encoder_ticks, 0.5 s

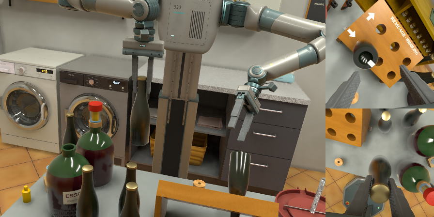R joints 94 31 -94 96 -86 86 65, 632 -132 431, -1 2 -100, 0 -100 -2, 34. L joints 85 56 -123 128 6 -49 -20, 592 221 297, 68 -29 -67, 45 -56 70, 85. Torso joints 924. Base. Camera 1573 -9 744, -93 -4 -37, -8 99 9
3121,2397,975,3140,1070,3029,2788,34,3011,2686,646,3508,2113,1495,1823,85,924,0,0,2048

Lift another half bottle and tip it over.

3090,2524,1061,3249,1151,2904,2765,0,2976,2798,701,3504,1985,1781,1842,85,923,0,0,2048
